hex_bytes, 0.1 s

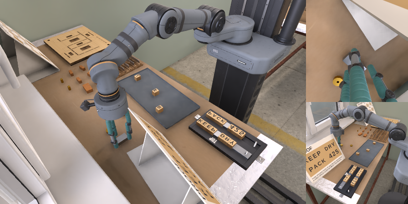R -140 644 497, 3 100 -5, 65 -6 -76, 51. Base. Camera 1474, -2 69 73, 100 3 0

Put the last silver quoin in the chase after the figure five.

7FF7FD81A800800800997800800800
